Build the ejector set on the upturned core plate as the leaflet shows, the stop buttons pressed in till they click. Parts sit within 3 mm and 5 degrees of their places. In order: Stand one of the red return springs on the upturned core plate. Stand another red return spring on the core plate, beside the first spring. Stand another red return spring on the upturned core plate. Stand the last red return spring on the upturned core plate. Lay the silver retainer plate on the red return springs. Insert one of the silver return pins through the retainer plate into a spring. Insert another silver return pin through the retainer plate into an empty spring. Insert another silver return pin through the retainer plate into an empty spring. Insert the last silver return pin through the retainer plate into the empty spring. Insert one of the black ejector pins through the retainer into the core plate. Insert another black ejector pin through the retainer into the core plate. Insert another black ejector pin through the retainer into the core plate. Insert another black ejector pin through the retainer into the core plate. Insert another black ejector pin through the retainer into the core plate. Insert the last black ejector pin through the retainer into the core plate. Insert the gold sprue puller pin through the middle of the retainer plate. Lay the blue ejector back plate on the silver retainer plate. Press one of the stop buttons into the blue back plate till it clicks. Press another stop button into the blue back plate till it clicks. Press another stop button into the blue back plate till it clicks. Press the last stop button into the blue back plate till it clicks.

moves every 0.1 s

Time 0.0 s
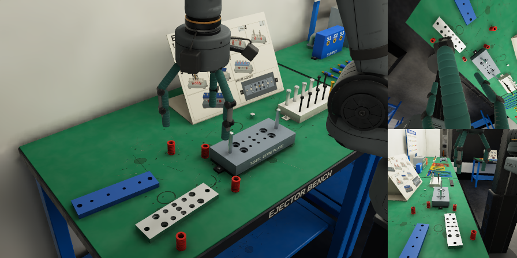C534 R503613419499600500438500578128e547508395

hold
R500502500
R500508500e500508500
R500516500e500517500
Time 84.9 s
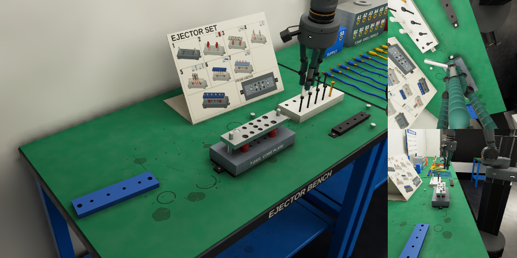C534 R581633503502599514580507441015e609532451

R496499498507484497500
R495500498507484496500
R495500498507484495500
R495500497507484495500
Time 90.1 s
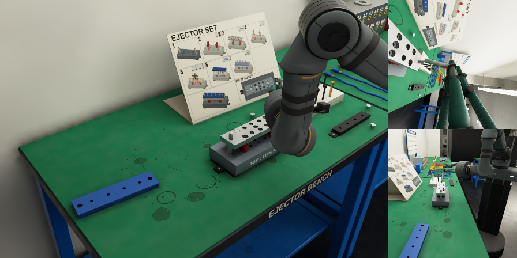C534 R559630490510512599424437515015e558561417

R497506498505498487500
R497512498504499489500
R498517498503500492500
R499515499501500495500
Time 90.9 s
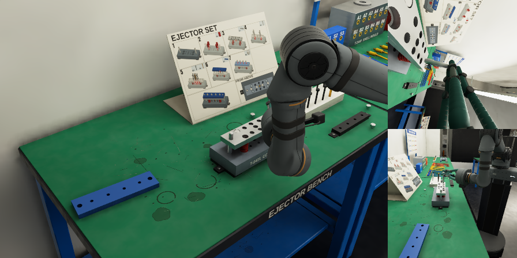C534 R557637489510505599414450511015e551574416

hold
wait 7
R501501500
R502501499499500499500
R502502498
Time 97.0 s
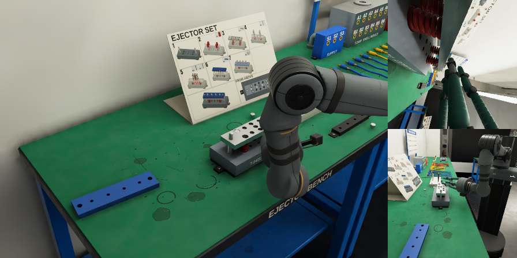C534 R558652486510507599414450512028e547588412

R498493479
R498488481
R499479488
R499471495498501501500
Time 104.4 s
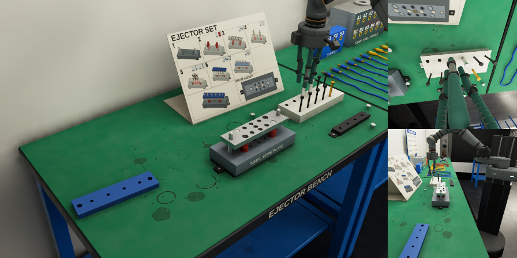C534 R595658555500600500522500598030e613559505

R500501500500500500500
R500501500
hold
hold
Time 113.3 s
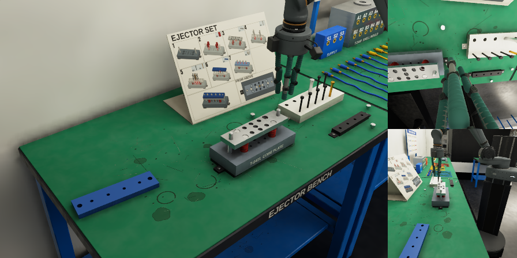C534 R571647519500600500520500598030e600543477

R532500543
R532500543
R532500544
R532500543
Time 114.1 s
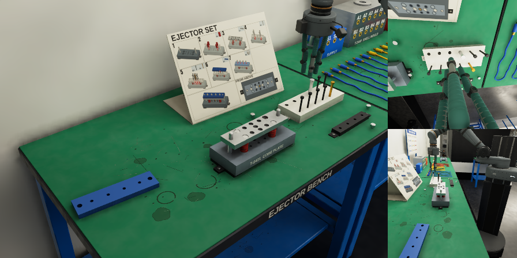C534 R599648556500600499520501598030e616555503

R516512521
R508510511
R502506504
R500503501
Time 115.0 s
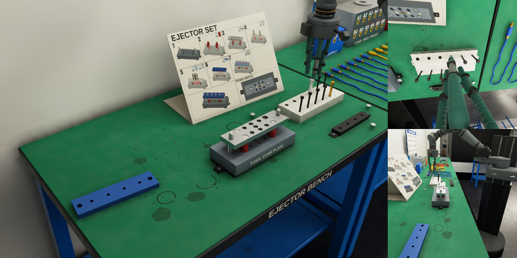C534 R603652562500600500520500598030e619559508

R500504500
R500510500
R500513500
R500511501
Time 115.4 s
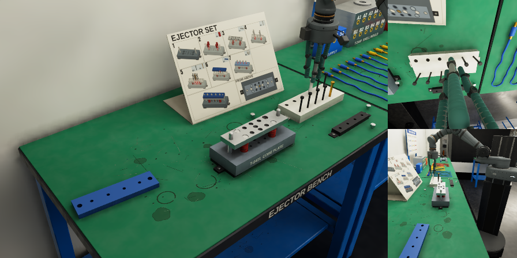C534 R604657562500600500520500598030e619560509

R499506500500500500477
R499502500
R500501500
hold
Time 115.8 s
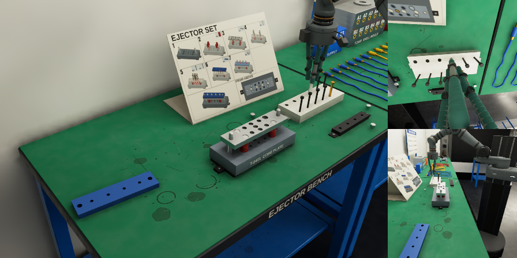C534 R603658562500600500520500598016e618561510

hold
hold
hold
hold
R500498500
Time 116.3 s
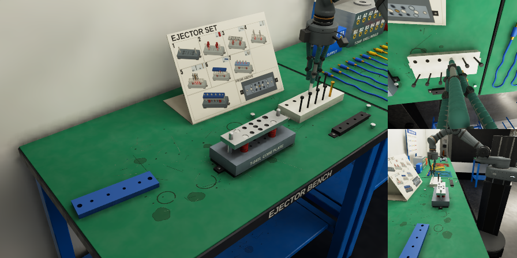C534 R603658562500600500520500598015e618561510

R500494500
R500484500
R499476500
R498473497
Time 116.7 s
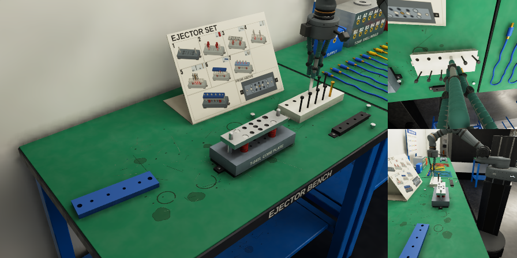C534 R603652562500600500520500598015e619559508

R495475492
R486479482
R478483471
R472487463
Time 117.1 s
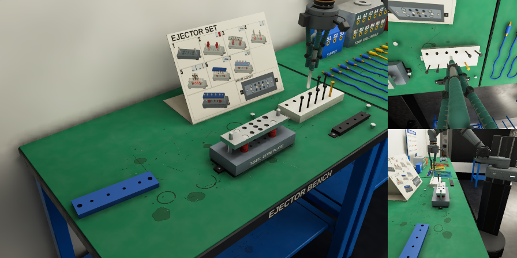C534 R598642554500600501519499598015e616552500

R470490460
R469491459
R469491459
R469492459
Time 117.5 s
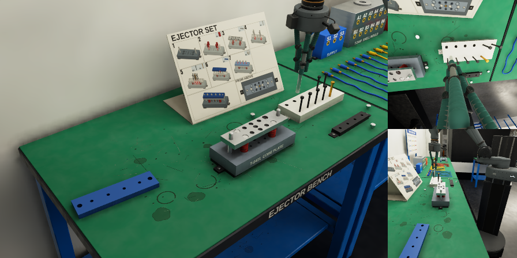C534 R584638537500600501520499598015e609545487

R469492459
R469492459
R469492459
R469492459
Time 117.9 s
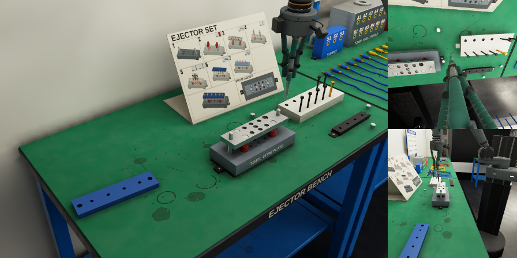C534 R572635521500600501520499598015e603541474

R469492459
R470494460500500500500
R472497463
R478502471
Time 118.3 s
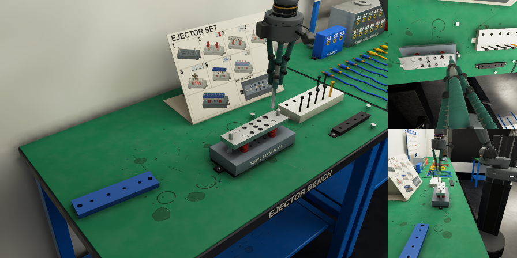C534 R557632502500600501520499598015e597539463

R485507481
R493508491
R498505497
hold
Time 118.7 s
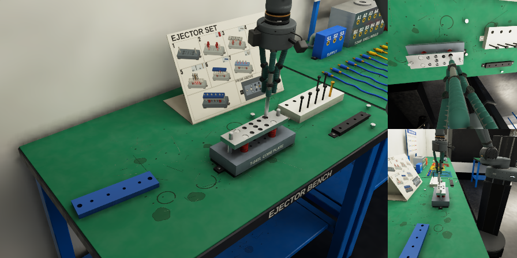C534 R552635496500600500520500598015e594539461

R500500500
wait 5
R500500500
R499500500
R499501501
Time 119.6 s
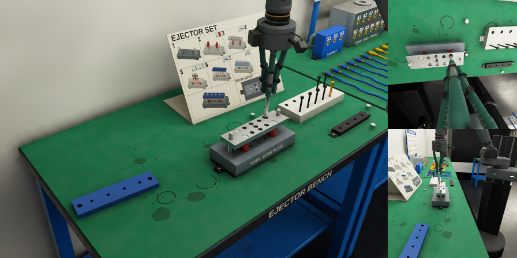C534 R552635496500600500520500598015e594539461

R499502501
R500503500
R500505500
R500505500
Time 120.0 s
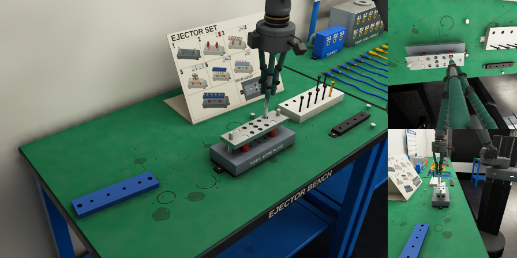C534 R552637497500600500520500598015e593540461

R500505500
R500506500
R500506500
R500505500
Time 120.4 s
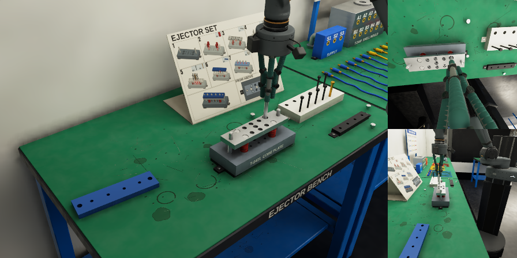C534 R552639497500600500520500598015e592541462

R500505500
hold
R500501500
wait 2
R500501500
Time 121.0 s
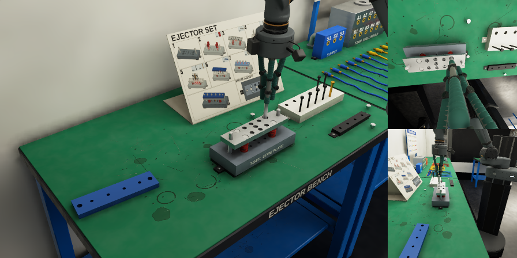C534 R552641497500600500520500598015e592541462

R500504500
R500510499
R500515499
R500518500
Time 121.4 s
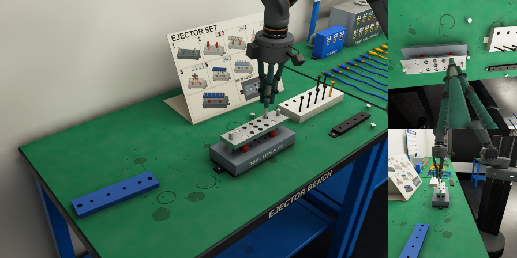C534 R552645496500600500520500598015e591542463

R500519500
R500519499
R500517499
R500511499
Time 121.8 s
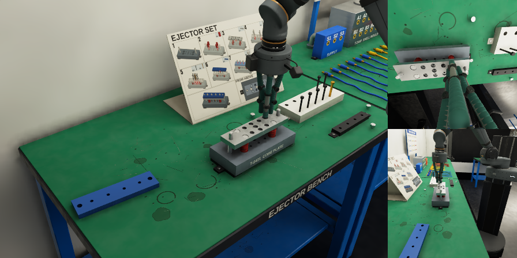C534 R552653496500600500520500598015e588545465

R500505500500500500510
R500502500500500500507
hold
hold
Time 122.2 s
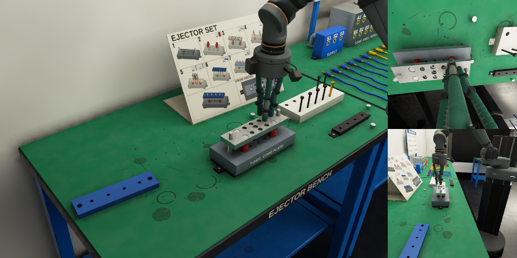C534 R552655496500600501520499598022e587545465

R500500500
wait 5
R500498500
R501494500
R503486503
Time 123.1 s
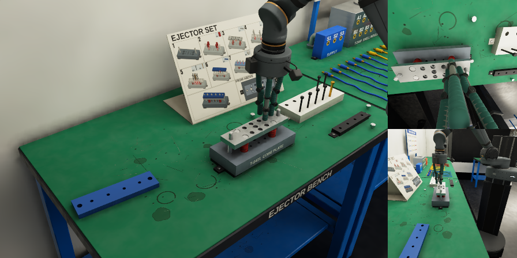C534 R552654496500600501520499598022e588545465

R507479507500500500504
R516479516
R525484525
R532493533
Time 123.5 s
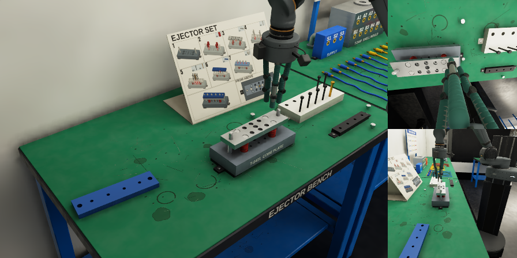C534 R557646501500600501520499598026e594541466

R535500536
R537504537
R536505537
R535506536500500500500
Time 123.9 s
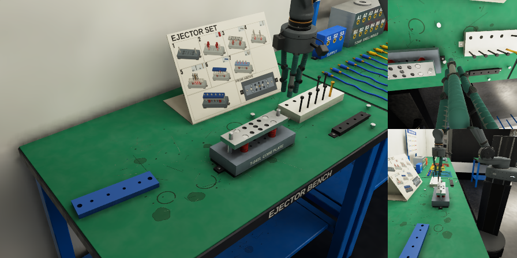C534 R575646519500600500520500598026e603542477

R533508533
R526511526500500500500
R518512518
R509510509
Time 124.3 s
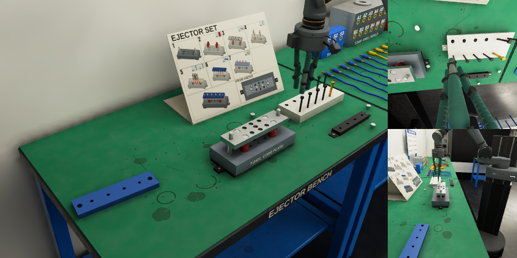C534 R586650530500600500520500598026e608545486

R503506503
hold
hold
hold
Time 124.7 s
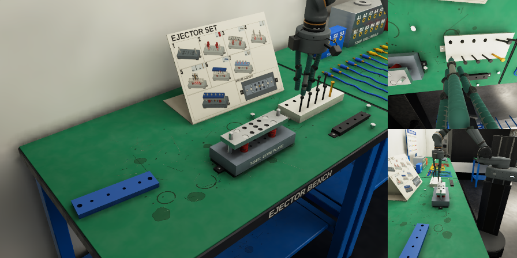C534 R587652531500600500520500598026e609545487

hold
hold
R500503500
R501505499
R501510499
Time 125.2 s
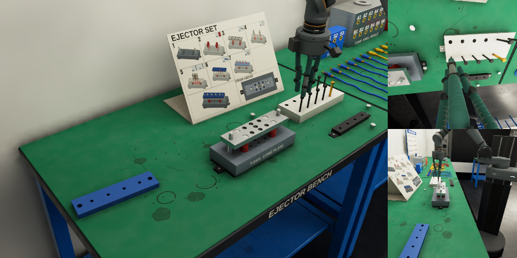C534 R588654531500600500520500598026e608546487

R501514499
R500511499
R500506500500500500474
hold
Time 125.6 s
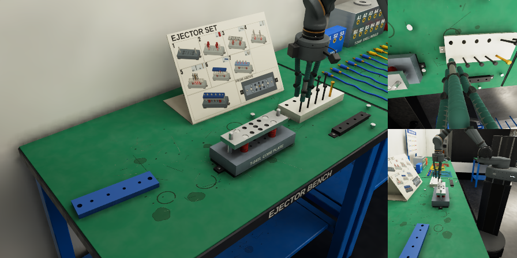C534 R588658531500600500520500598021e607547489

R500501500
hold
hold
hold
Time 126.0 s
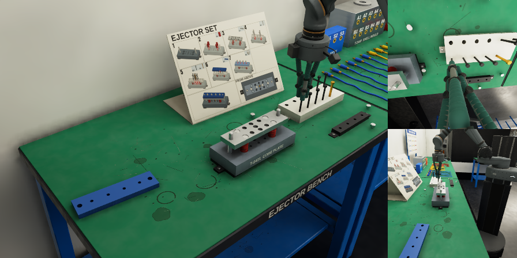C534 R588658531500600500520500598011e607547489

hold
hold
R500498500
R500493500
R500482500
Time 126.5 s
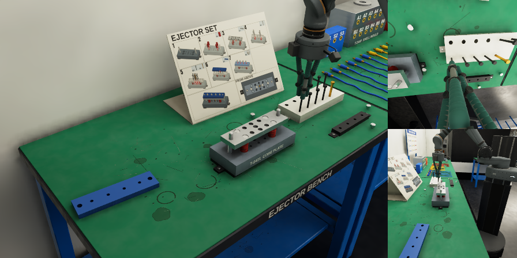C534 R588656531500600500520500598011e608547488

R499472499
R494466494
R488466488
R477471478
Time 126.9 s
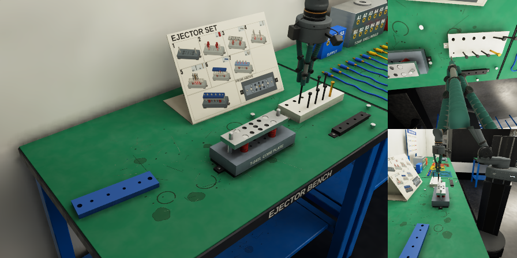C534 R584641527500600501520499598011e609542482

R467478470
R461484464
R460489462
R460490462
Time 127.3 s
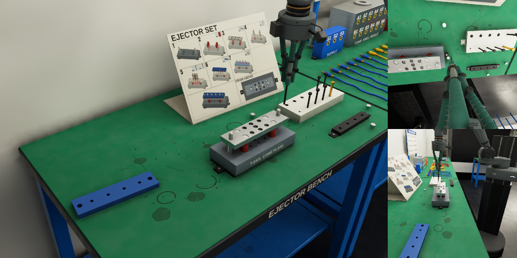C534 R567635511500600500520500598011e603539470

R460490463
R460490463
R460492463
R461495463
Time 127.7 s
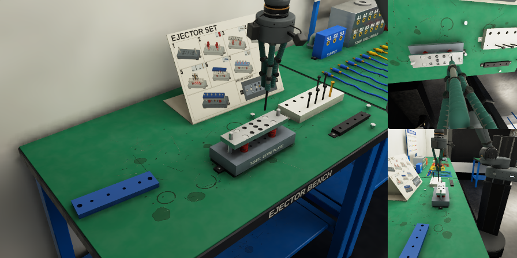C534 R549631495501600500520500598011e594539461

R464498465
R472505473
R481512483
R490512492
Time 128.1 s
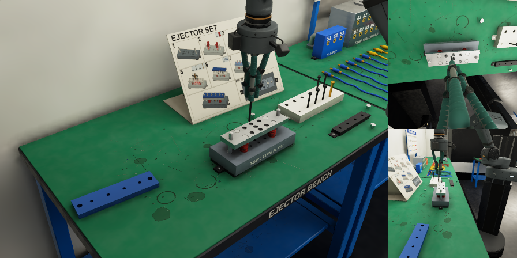C534 R538634485501600500520500598011e586542456

R497507498
R500503500
hold
hold
hold
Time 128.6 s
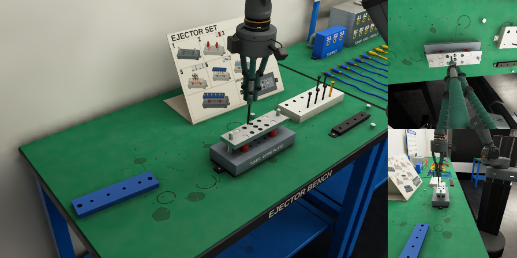C534 R538635485500600500520500598011e585542456

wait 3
R499500499
R497500498
R496500496499500500500
R496501496498500499500
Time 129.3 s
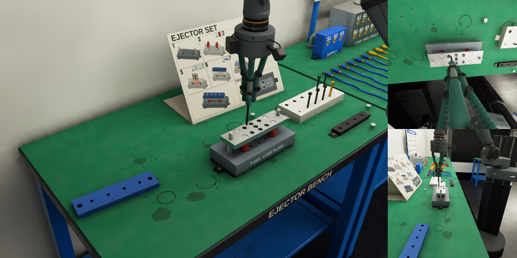C534 R537635484500600499519501598011e585543455

R496501496
R496502498
R497503498
R499504498
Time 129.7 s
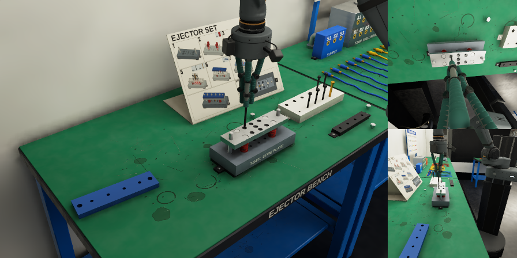C534 R535636483501600498520502598011e583544456

R500505499
R500505500
R500505500
R500505500
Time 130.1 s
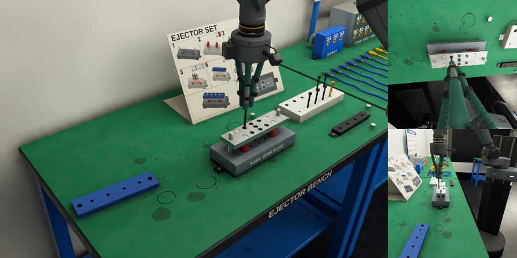C534 R535638482501600498520502598011e582544456

hold
R500500500
hold
hold
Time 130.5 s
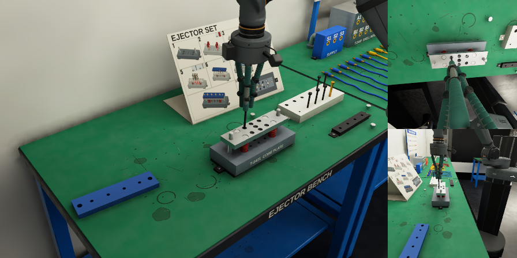C534 R535639482501600498520502598011e582545456

R500502500
R500505500
R500512500
R500518500
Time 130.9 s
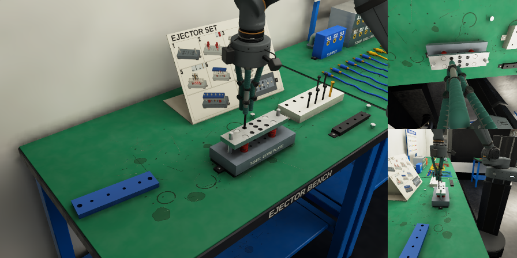C534 R535641482501600498520502598011e581545456

R500521500
R500522500
R500521499
R500519500
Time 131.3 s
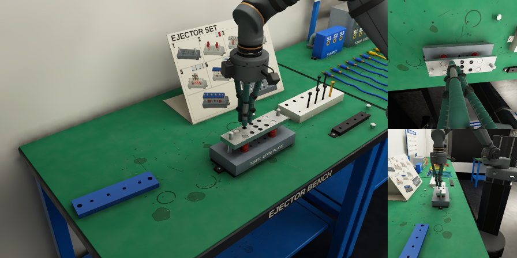C534 R535652482501600498520502598011e578548458

R500513500
R500507500500500500510
R500503500500500500508
hold
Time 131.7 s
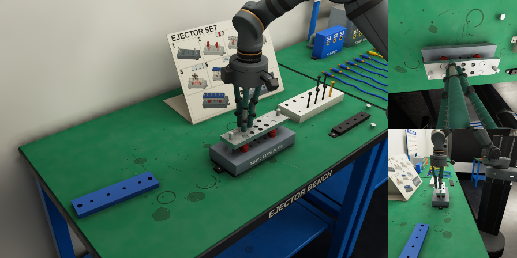C534 R535655482501600498520502598019e577550458

R500500500
hold
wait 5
R500497500
R501494501
